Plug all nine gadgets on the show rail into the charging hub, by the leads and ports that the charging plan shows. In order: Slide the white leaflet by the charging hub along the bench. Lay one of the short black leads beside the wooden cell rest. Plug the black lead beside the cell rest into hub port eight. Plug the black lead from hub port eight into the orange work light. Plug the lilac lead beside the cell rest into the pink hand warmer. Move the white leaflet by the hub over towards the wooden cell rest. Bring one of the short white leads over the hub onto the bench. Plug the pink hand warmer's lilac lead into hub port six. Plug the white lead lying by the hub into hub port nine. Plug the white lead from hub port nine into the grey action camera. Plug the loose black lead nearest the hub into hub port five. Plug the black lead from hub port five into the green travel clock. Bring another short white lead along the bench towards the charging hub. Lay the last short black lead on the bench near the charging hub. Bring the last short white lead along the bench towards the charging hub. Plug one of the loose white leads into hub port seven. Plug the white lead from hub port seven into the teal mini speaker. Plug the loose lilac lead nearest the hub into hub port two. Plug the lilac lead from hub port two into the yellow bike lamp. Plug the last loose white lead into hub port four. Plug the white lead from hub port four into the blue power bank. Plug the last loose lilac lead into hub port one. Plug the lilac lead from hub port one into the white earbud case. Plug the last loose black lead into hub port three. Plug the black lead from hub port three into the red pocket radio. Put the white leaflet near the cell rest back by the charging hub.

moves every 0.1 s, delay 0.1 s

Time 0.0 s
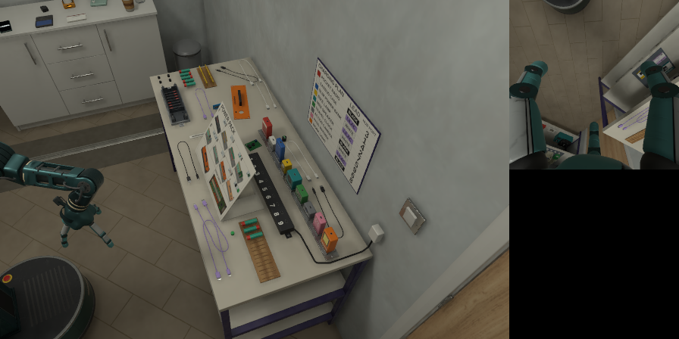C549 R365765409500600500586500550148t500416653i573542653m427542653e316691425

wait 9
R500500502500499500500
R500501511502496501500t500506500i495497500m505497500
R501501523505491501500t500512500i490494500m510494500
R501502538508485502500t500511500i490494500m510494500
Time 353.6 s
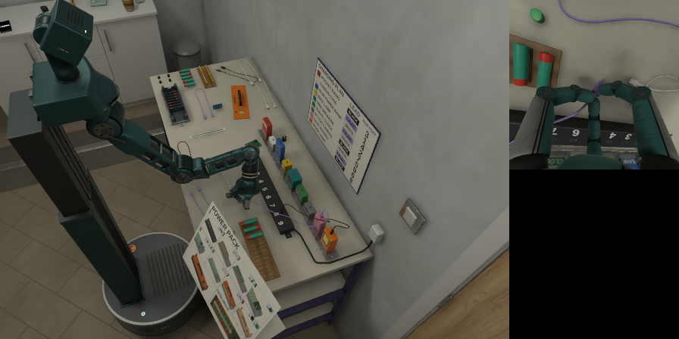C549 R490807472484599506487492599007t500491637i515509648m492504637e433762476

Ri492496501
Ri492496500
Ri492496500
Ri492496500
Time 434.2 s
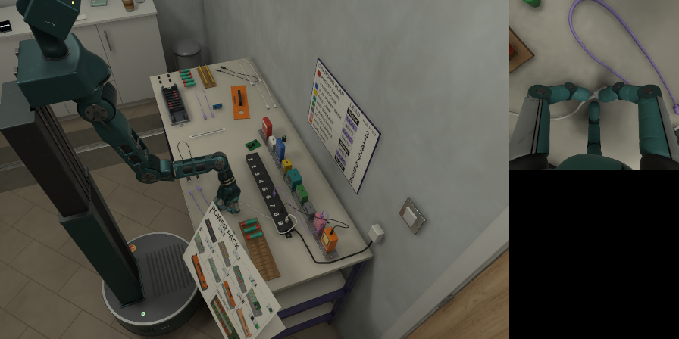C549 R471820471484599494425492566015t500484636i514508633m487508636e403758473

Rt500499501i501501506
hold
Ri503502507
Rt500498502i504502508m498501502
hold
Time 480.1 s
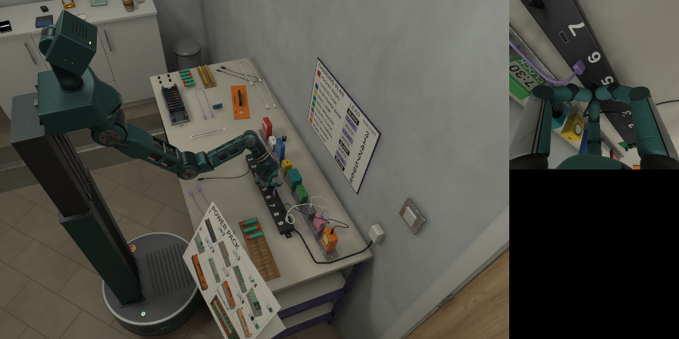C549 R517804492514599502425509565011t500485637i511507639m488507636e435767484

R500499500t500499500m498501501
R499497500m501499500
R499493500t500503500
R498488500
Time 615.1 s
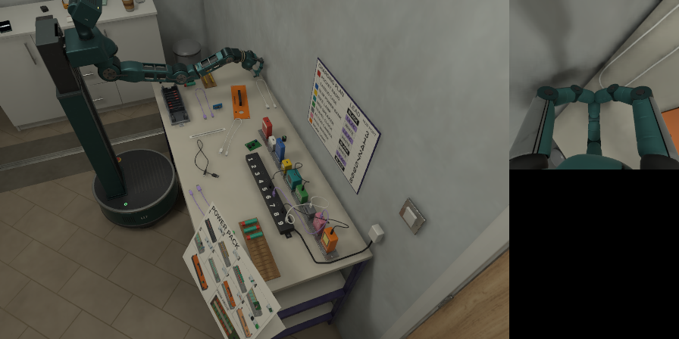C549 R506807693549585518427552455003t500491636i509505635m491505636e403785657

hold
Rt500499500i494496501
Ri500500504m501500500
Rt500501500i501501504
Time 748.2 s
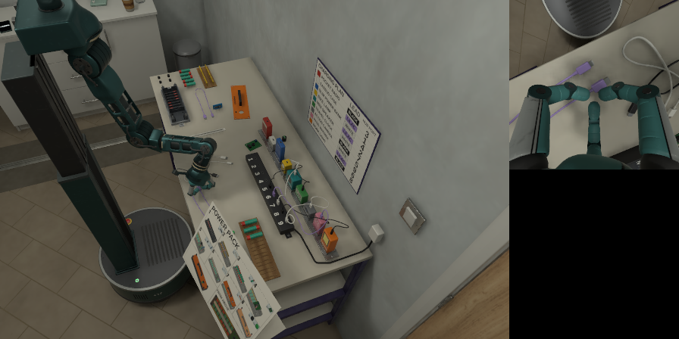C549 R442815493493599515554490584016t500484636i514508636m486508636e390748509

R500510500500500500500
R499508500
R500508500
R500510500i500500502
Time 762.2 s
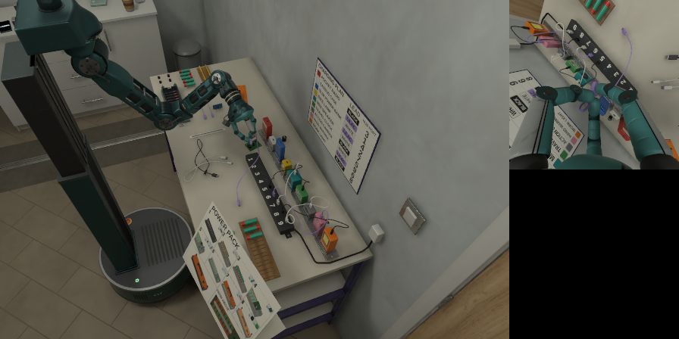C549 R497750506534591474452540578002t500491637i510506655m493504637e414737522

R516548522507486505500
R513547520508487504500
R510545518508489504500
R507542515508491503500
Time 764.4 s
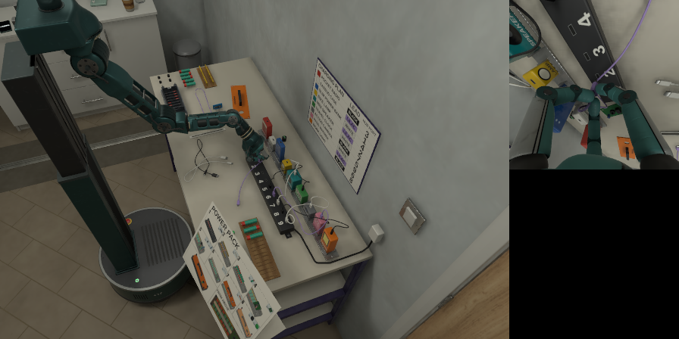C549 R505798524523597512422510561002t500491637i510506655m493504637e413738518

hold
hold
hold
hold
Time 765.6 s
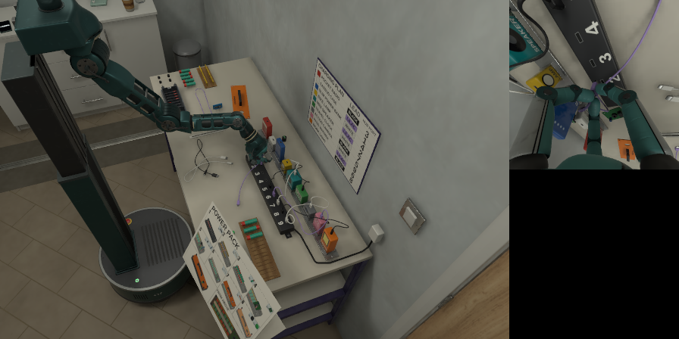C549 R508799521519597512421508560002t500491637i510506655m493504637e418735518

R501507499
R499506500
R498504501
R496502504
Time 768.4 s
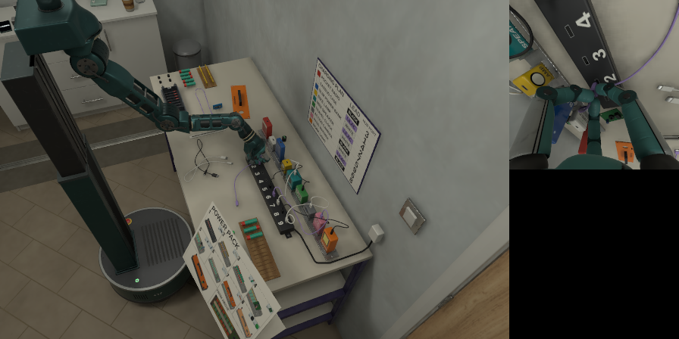C549 R506802524519597512420508560002t500491637i510506654m493504637e417735519

hold
hold
hold
hold
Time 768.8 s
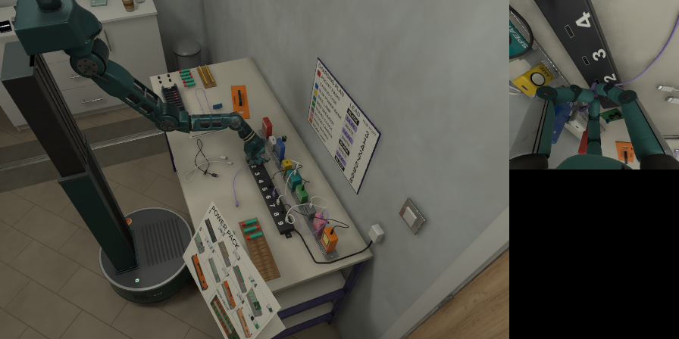C549 R506802524519597512420508560002t500491637i510506654m493504637e417735519

hold
hold
hold
hold
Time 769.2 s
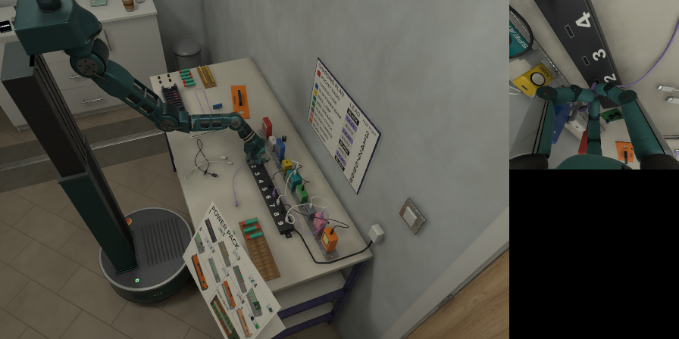C549 R506802524519597512420508560002t500491637i510506654m493504637e417735519

hold
hold
hold
hold
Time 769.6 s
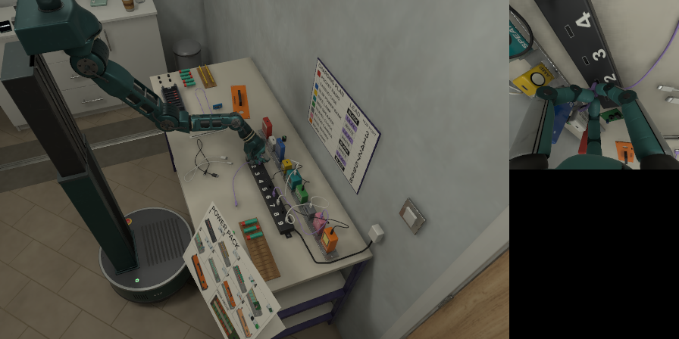C549 R506802524519597512420508560002t500491637i510506654m493504637e417735519

hold
hold
hold
hold
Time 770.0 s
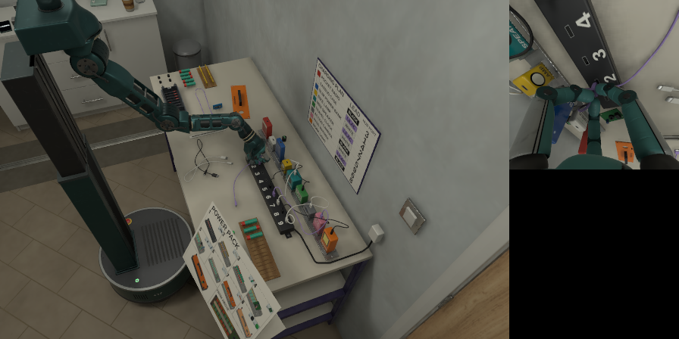C549 R506802524519597512420508560002t500491637i510506654m493504637e417735519

hold
hold
hold
hold
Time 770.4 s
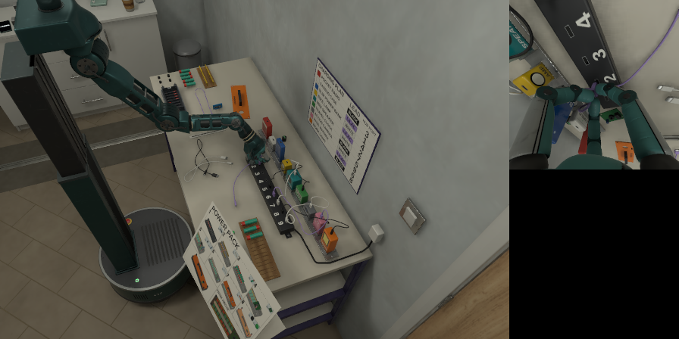C549 R506802524519597512420508560002t500491637i510506654m493504637e417735519

hold
R500501500
R500499500
R500498500
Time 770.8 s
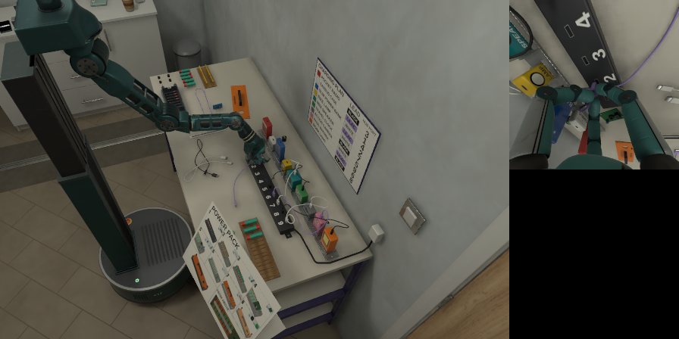C549 R506802524519597512420508559002t500491637i510506655m493504637e417735519

R501498499
R500500499
hold
R500502500
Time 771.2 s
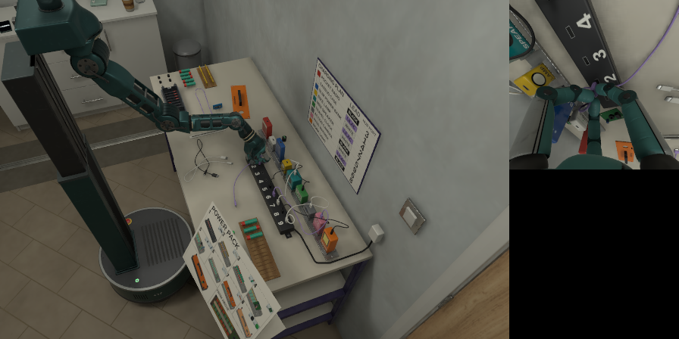C549 R506802524519597512420508560002t500491637i510506654m493504637e417735519

R500503500
R500503500
R500504500
hold
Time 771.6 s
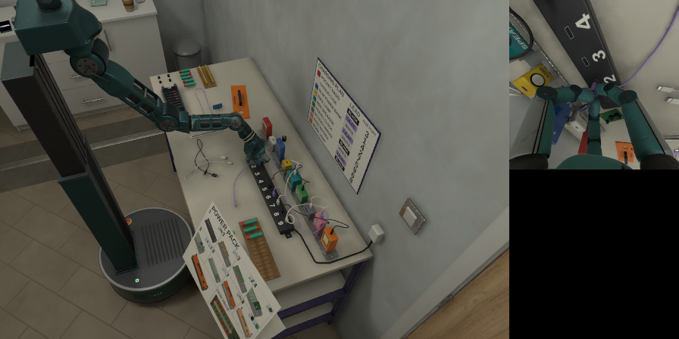C549 R506803523519597512420508560003t500491637i510506655m493504637e417735519

hold
hold
R500505501
R500508501
R500510500
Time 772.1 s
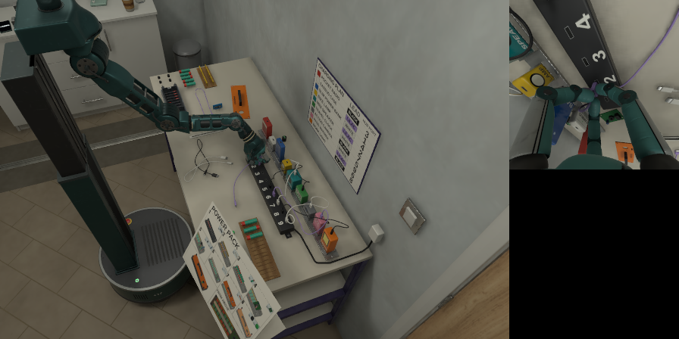C549 R506803524519597512420508560003t500491637i510506655m493504637e417735519

R499511500i504502499
R499510500i508504500
R499510500i508504499
Ri505503499
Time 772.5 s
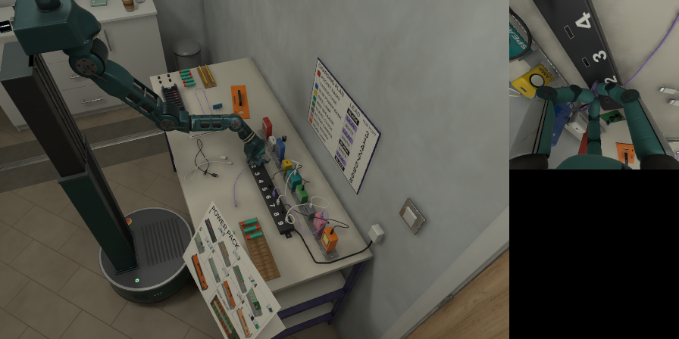C549 R506804524520597512420509560005t500491636i513507654m493504636e418735519

Ri498499498
Ri496498499
hold
hold
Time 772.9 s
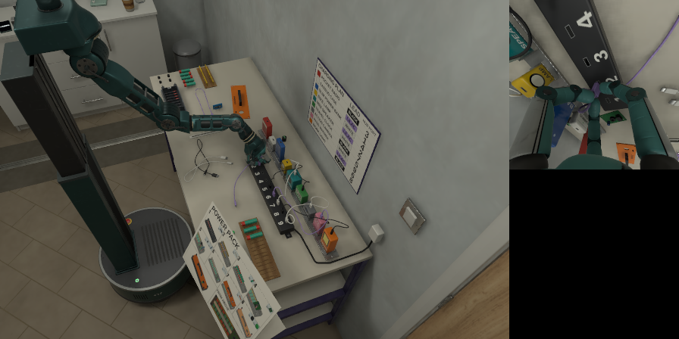C549 R507804524520597512420509559007t500491636i515509652m493504635e418735519

hold
R496508499
R494508498
hold
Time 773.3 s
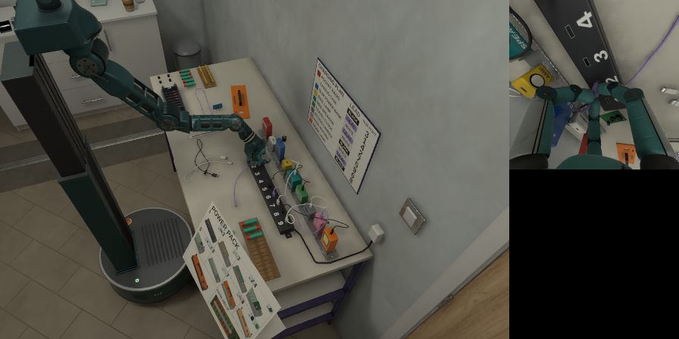C549 R507804524520597512420509559005t500491636i513508652m493504635e417735519

R495509499
R496510499
R496512499
hold
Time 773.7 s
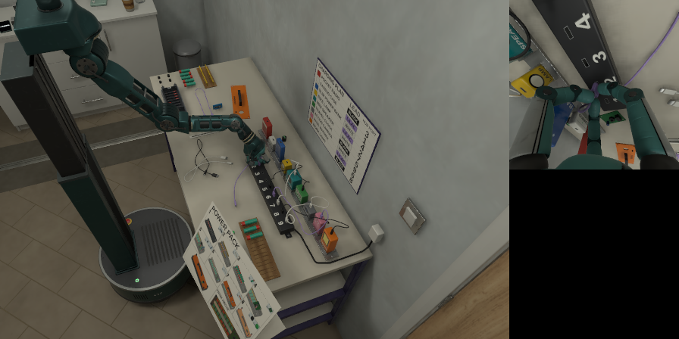C549 R506804524521597512420509559005t500491636i513508652m493504635e417735519

hold
hold
R496508499
hold
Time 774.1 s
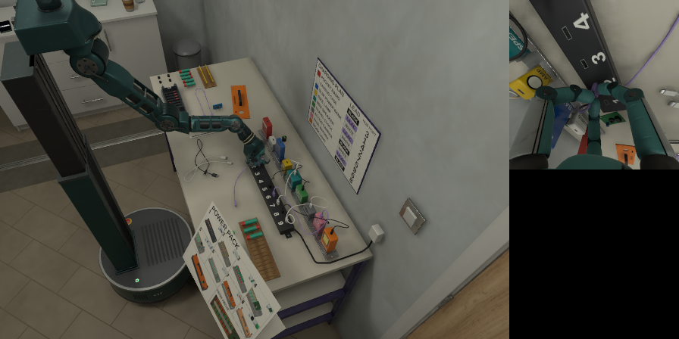C549 R506805524520597512420509559005t500491636i513508652m493504635e417735519

hold
hold
R496509499
R496510499
R496511499
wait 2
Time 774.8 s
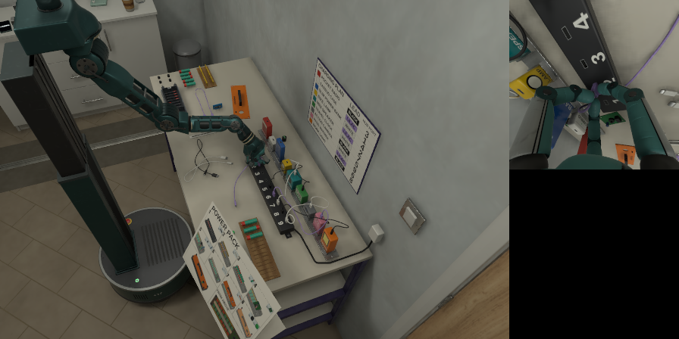C549 R506805524521597512420509559005t500491636i513508652m493504635e417735519

R497506499
R498502499
R498499499
R498497499
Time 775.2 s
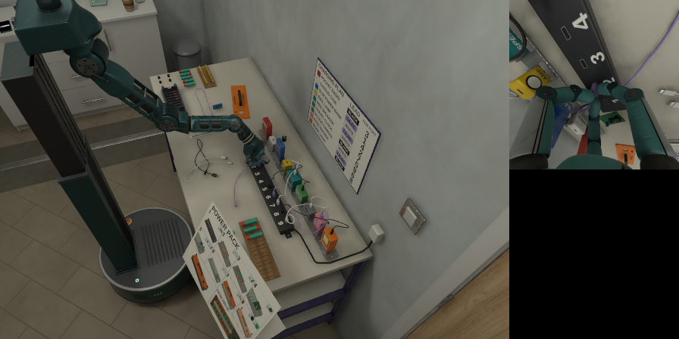C549 R506805524520597512420509560005t500491636i513508652m493504636e417736519

R499496499
R499496500i499499500
R500496500
hold
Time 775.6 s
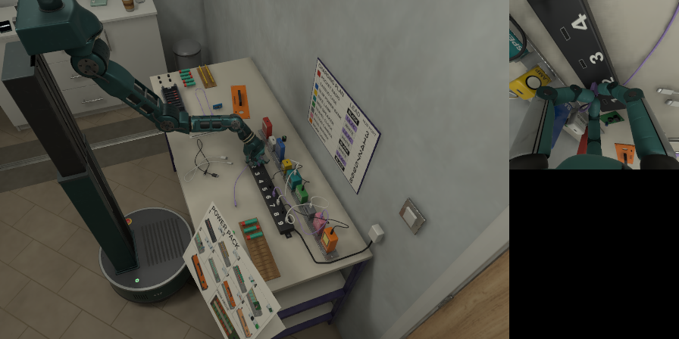C549 R505804523519598512420508560005t500491637i513508652m493504637e416736518

hold
hold
R500498500t500500499i496498490m500500499
R499499500t500494499i500500484m494504500
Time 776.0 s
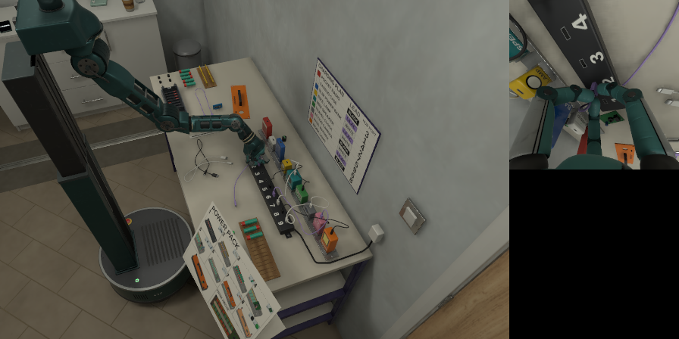C549 R505804524519598512420508560004t500491637i512507652m493504637e416736519

Rt500490499i505503487m490506499
Rt500490498i506504493m490506499
R499500499t500495500m495503500
R499498499t500500501m500500501
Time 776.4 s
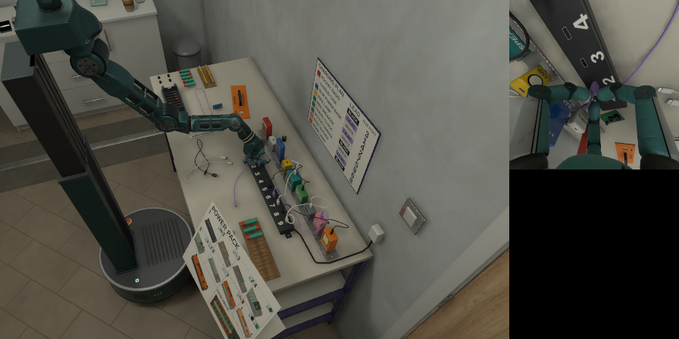C549 R505804523519597512420508560017t500482636i513508637m485509636e416736519

R498494499t500502501
R497489499t500502500
R496481498
R495473497
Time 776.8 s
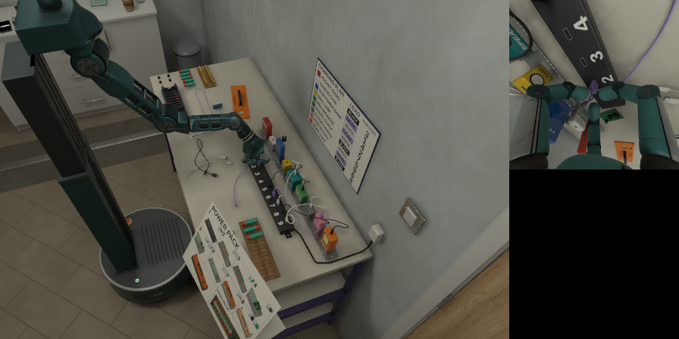C549 R505801523519597512420508560018t500482637i515508637m485509637e415737518

R494468496
R494468496
R496479497
R498493499
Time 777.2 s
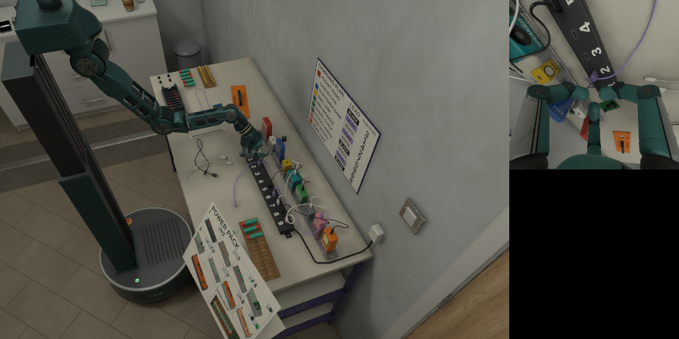C549 R503789522519597512420509560018t500483637i515508637m485509637e412739517

hold
hold
hold
R500502497504506500500i499500500m501499500
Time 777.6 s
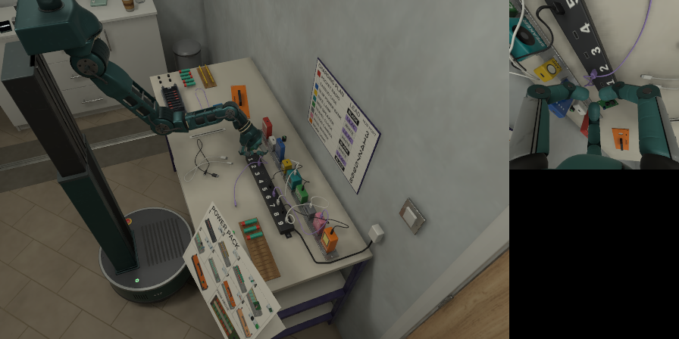C549 R502787521519597512420508560018t500483637i515508637m485509637e412739517

R499503494508513499500t500501500
R498506491513521498500
R497508488516527497500
R497510487517530497500
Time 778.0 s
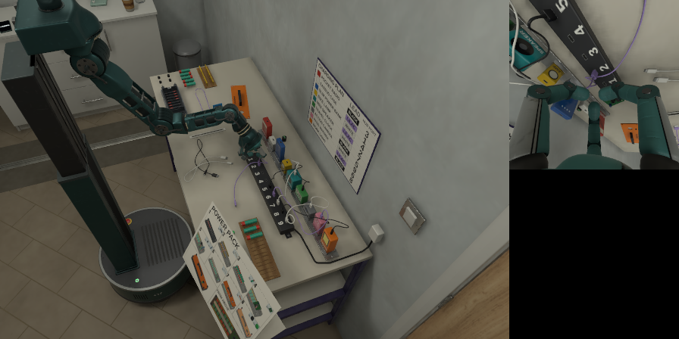C549 R502788520523596519431502573016t500483637i514508637m486508637e411739516

R497510487518531497500
R497510489518530498500
R498509489517530497500
R497509489516531497500
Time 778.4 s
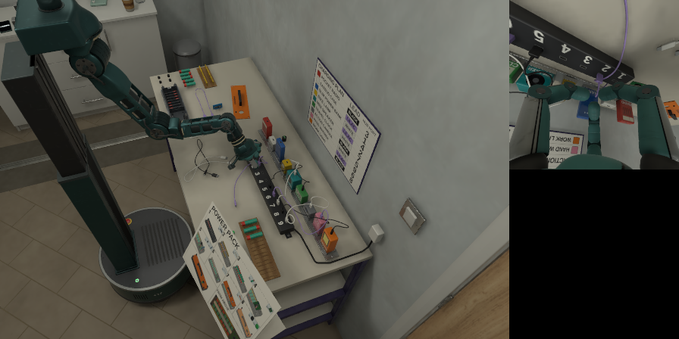C549 R501792515538588530468482593016t500483637i514508636m486508637e408741513

R496510488516531497500
R497509489517531497500
R497510489517531497500
R497510489516531497500
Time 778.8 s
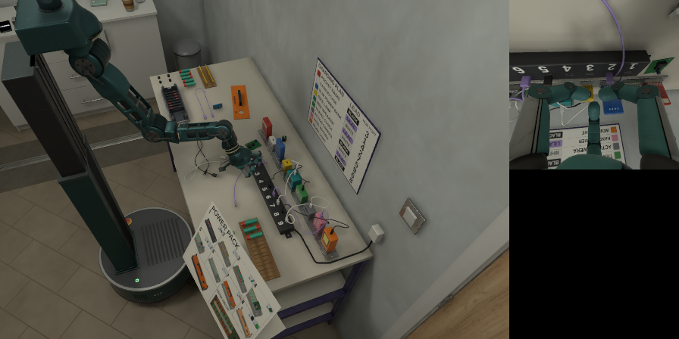C549 R500796510555579529509460591016t500483637i514508636m486508637e404743511

R496509489515531497500
R496509490516531498500
R496508490516532498500
R496508489515532498500
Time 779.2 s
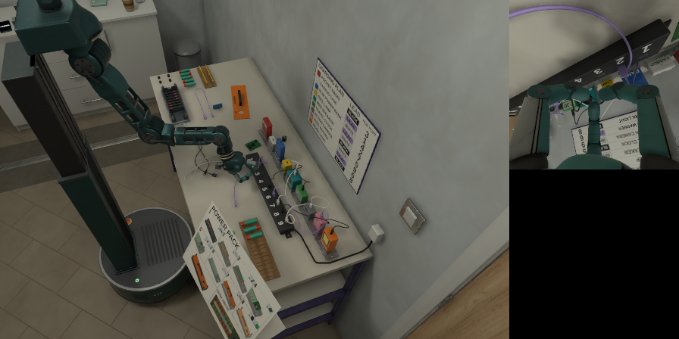C549 R499800505569570518543440567016t500483637i514508636m486508637e401744510

R495508489515532497500
R494507490515531497500
R494506491515531498500
R495505491515532498500
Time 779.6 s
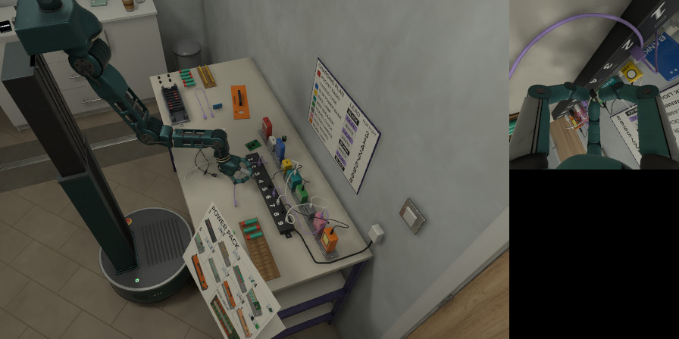C549 R497803500576566499563427527016t500483637i514508636m486508637e399745510

R495505490515532498500
R494504490515532498500
R494504491515532499500
R494503491515532499500
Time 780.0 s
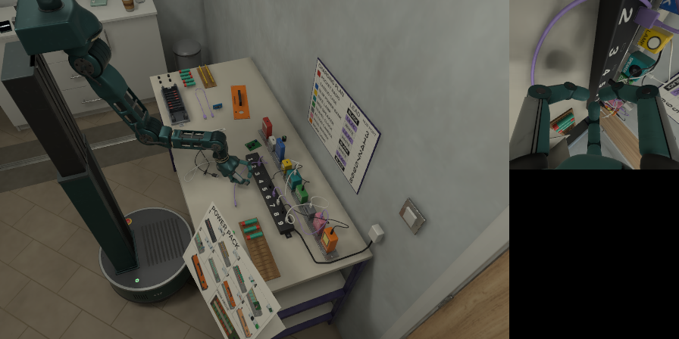C549 R495805496572566479563425481016t500483637i514508636m486508637e399745510

R494503491515532499500
R493502491515532499500
R493502491515532499500
R493501492515532499500
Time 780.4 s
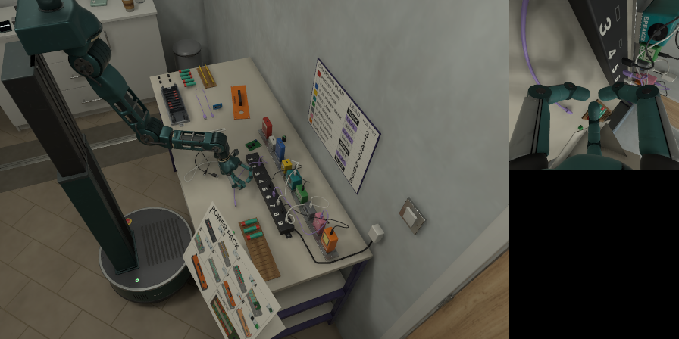C549 R492806492559571463543433440016t500483637i514508636m486508637e400745509

R493501492515532499500
R494500492515531499500
R494500492515531500500
R493500492515532500500
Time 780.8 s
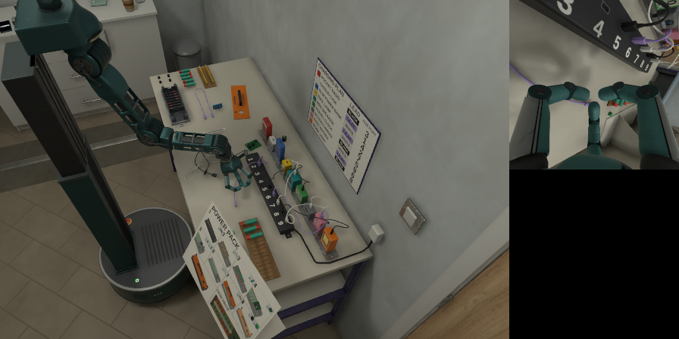C549 R488807488541580456508448415016t500483637i514508636m486508637e401744507

R493500492515532500500
R493500492515532500500
R493499492515531500500
R493499493515531500500
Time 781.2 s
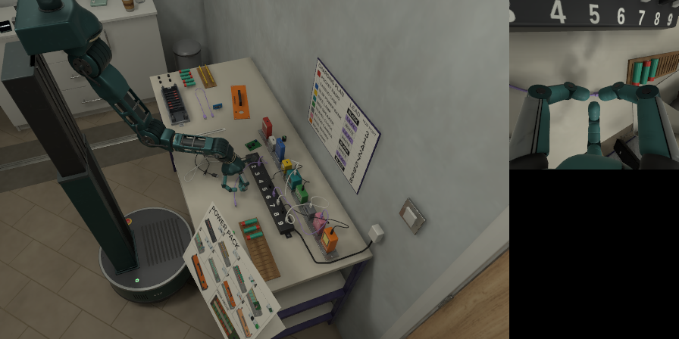C549 R485807485521589460467468411016t500483637i514508636m486508637e402743505

R494499493515531500500
R494499494513527500500
R495500494511522500500
R496500496508516500500
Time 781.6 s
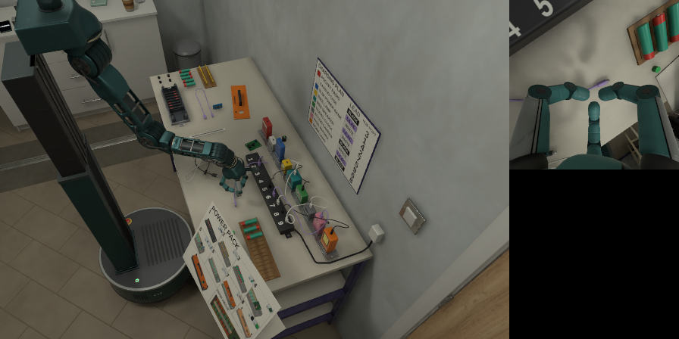C549 R482807482506596474432485429016t500483637i514508636m486508637e403743502

R498500497506511500500
R499500499503507500500
R499500499502504500500
hold
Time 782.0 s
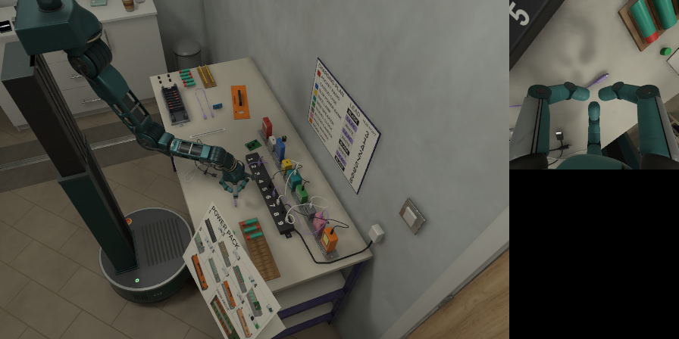C549 R481807481502598482420491441016t500483637i514508636m486508637e403743501

hold
hold
R498498502508499501500t500501499i499499499m502499499
R497496503516500502500t500504498i495497497m505497497
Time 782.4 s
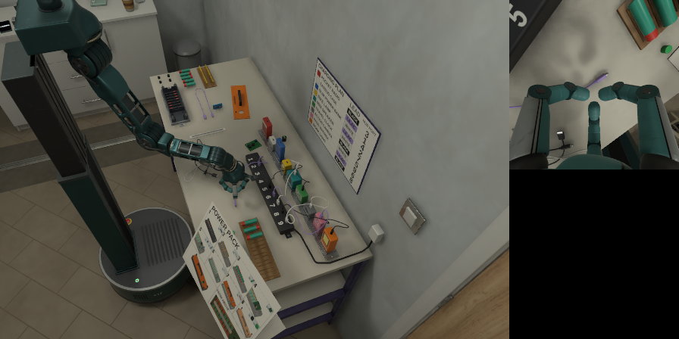C549 R480807481502599483419492442016t500483637i514508636m486508637e402743501

R497495502514500501500t500501499i498499499m502499499
R498497501507500501500t500503498i495497497m505497497
Rt500499501i500500501m500500501
Rt500500502i502501502m498501502
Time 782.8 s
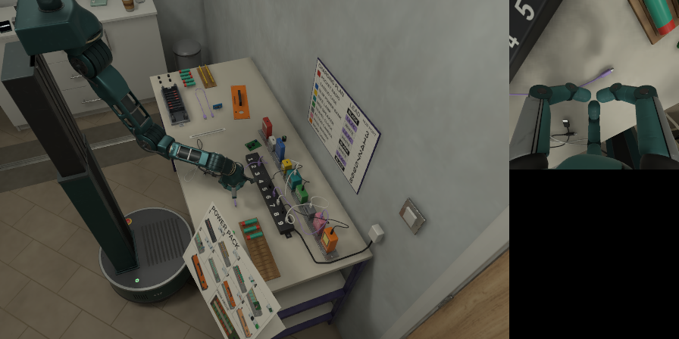C549 R479806483500600500419500441009t500486635i511506635m489506635e404742497

Rt500499502
Rm498501501
Ri493496501
Ri501500504
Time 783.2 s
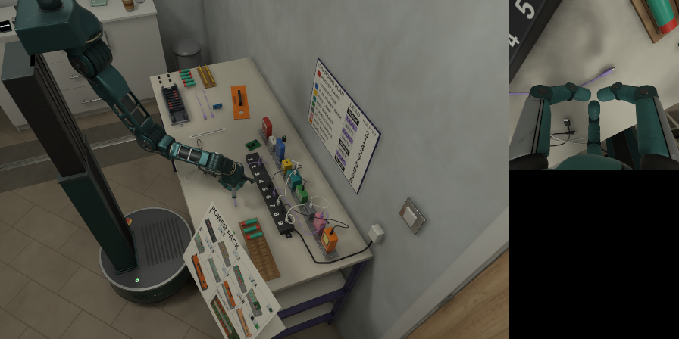C549 R479806483500600500419500441012t500486637i512507636m488507636e404742497

Ri502501505
R500500500i506503506
Ri505503505
Ri504503505
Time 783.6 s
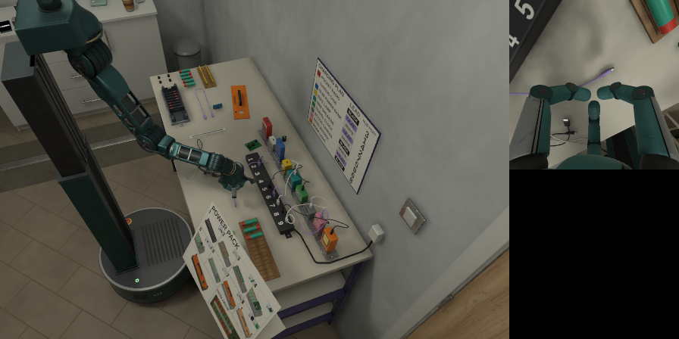C549 R479806483500600500419500441012t500485637i513507642m488507636e404741497

Ri504502505
Ri504502505
Ri504503504
Ri505503504
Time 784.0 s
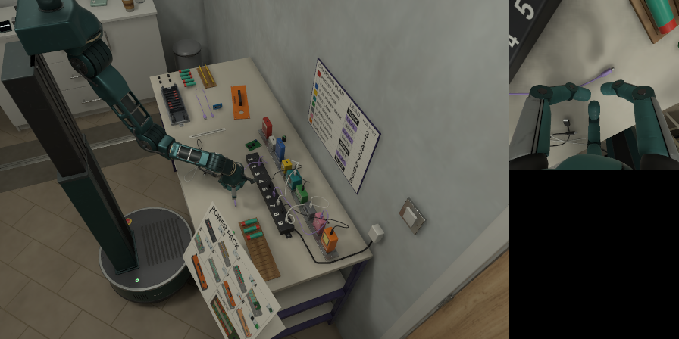C549 R479806483500600500419500441017t500485637i518511648m488507636e404741497

hold
hold
R500506499i501501501
R500513499
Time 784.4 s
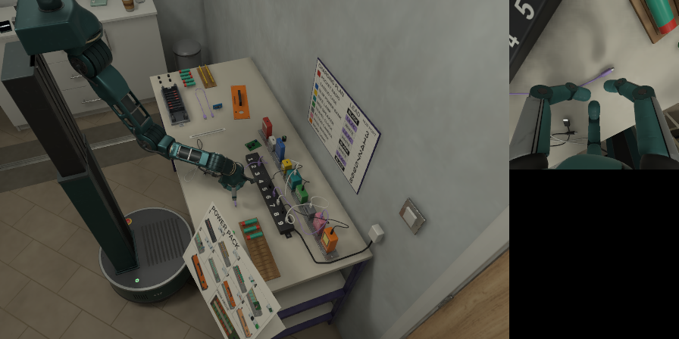C549 R479806483500600500419500441020t500485637i523513652m488507636e404741497

R500516499
R501515499
R501512499
R500508499
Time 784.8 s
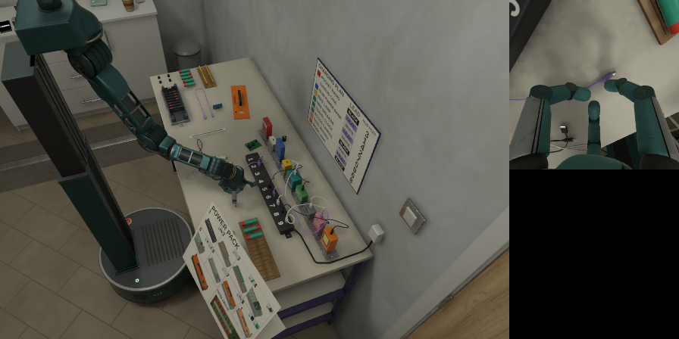C549 R479811482500600500419500441021t500485637i524514652m488507636e405741497

R501506500
R502506501i502501501
R504507502i503502503
R506507503i505503504
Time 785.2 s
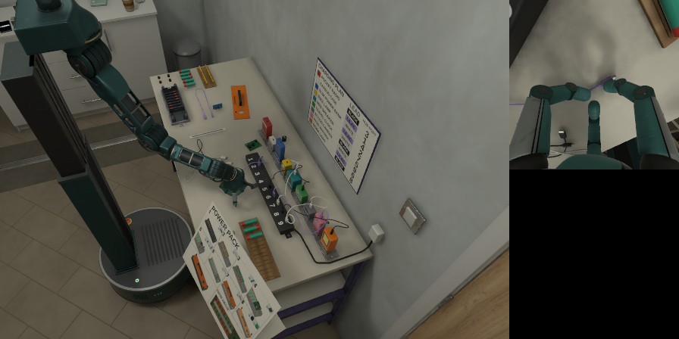C549 R480813482500600499419500441019t500485637i522513651m488507636e407740496

R507508503
R506508503i507504504
R503506503i509505504
R499502502i512507504
